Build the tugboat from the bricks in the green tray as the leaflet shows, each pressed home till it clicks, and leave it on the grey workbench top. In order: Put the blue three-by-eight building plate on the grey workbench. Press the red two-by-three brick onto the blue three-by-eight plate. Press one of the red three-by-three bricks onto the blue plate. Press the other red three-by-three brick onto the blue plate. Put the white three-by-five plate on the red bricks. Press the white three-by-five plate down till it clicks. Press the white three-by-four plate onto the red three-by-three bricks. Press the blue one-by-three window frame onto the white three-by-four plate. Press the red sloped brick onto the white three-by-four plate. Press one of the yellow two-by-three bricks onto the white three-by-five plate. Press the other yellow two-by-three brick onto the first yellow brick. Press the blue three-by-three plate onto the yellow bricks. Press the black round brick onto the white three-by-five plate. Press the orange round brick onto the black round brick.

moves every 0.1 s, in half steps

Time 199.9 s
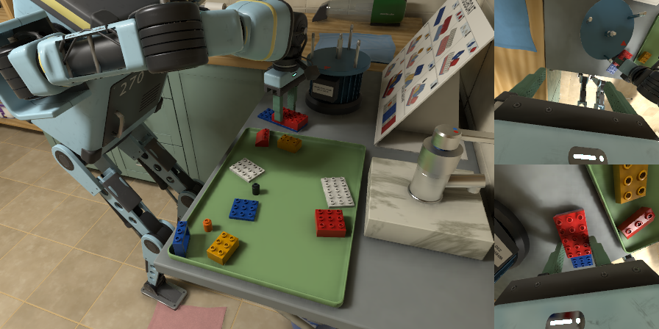C539 R521613439501600500436500423046e472543382 L544547490501600500460500408110e513523553

R500502500e500496502
Re500494504
hold
R500498500
hold
hold
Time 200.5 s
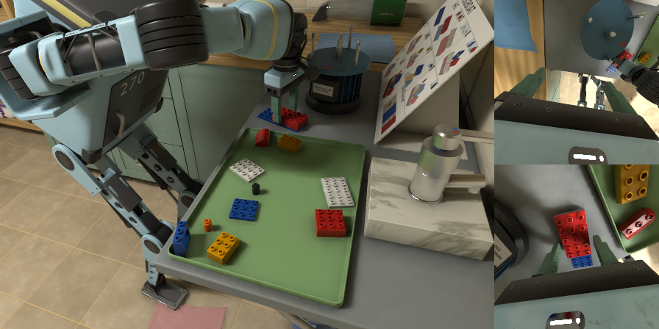C539 R521614439501600500436500423060e472542382 L545547490500600500460500408110e513522553

R500490500
R500478498
R503464488
R505458471500496500500
R508464443500490500500
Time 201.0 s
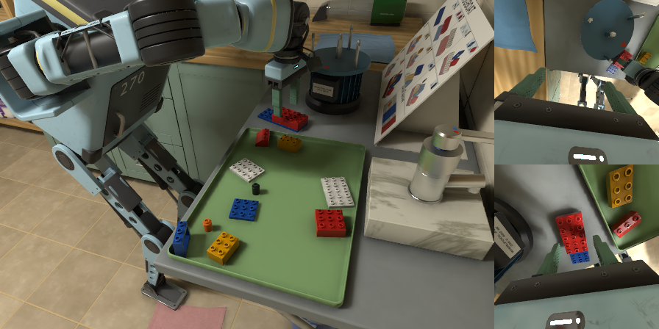C539 R522608437501600500437500423060e471539380 L545547490500600500460500408110e513523553

R511474416500486502500
R512486402500482502500
R513492398500480500497e470502441
R515498396500482500500e470502447
R515500396500482500500e473506453
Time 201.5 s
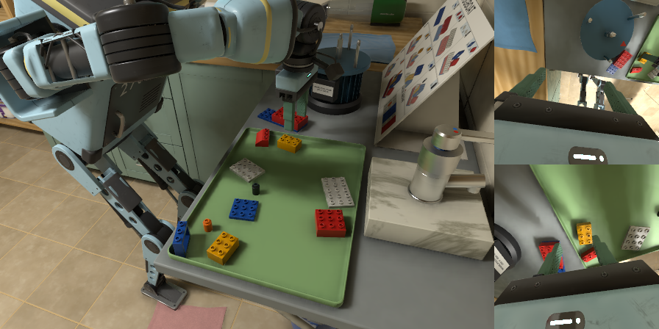C539 R525602410500600500451500413057e463539365 L545547490500600500460500408110e513522553

R515502396500480500500
R515500396498480500500
R515500396498482500500
R515502396500482500500
R515502394500480498500e481510474
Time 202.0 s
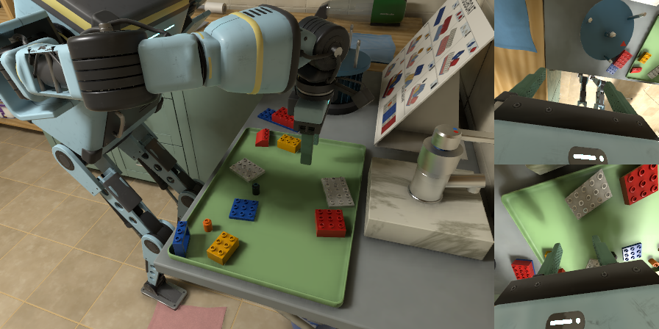C539 R529603381500600500467500406057e457544354 L545547490500600500460500408110e513523553

R515502396500480498500e488510481
R515504398498482500500e493516489
R514510400498482500500e499516494
R513516412500480500500
R511522429500482498500
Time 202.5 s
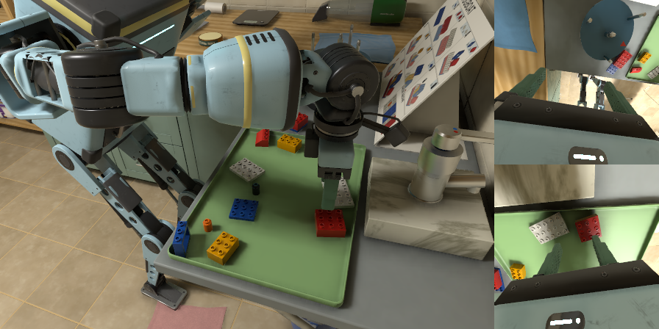C539 R532604356500600500483500401057e456548351 L545547490500600500460500409110e513522553

R507526455498486498500
R504520479498492500500
R502512496
hold
R500500500
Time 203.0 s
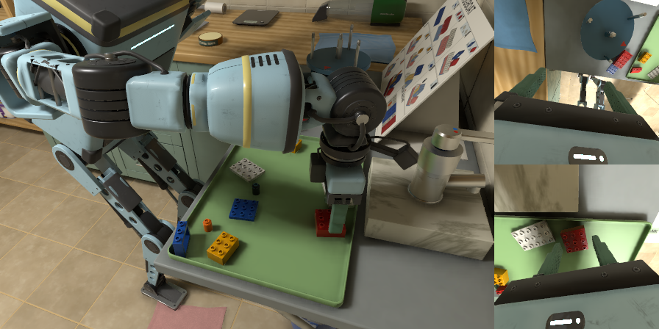C539 R533609348500600500492500400057e457551352 L545547490500600500460500408110e513523553

hold
R500502500
R498506502
R498514504500498500500
R498522504
R498528504
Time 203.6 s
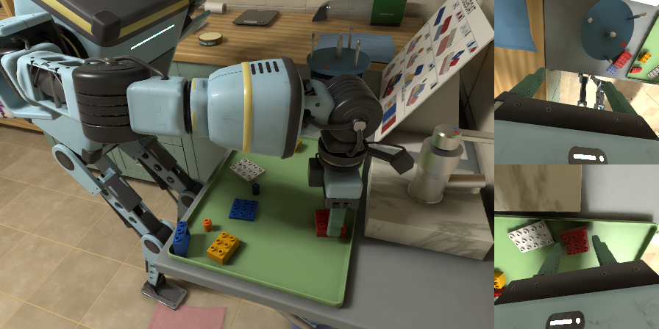C539 R533613348500600500493500400057e456552351 L545547490500600500460500408110e513523553

R500524502
R500514500
R500506500
hold
hold
R500500500500500500460
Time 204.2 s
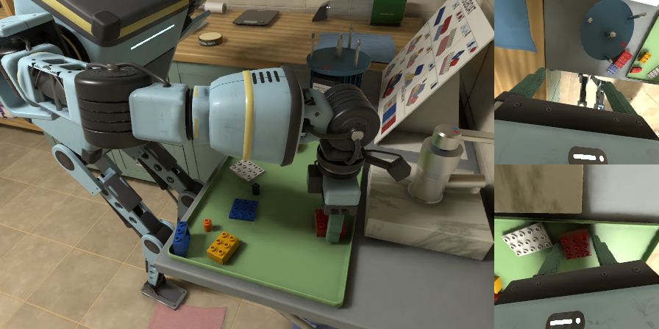C539 R533616348500600500493500400057e456554351 L545547490500600500460500408110e513523553

R500500500500500500460
R500500500500500500460
R500500500500500500490
R500500500500500500490
R500500500500500500490
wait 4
R500490500
R500478502
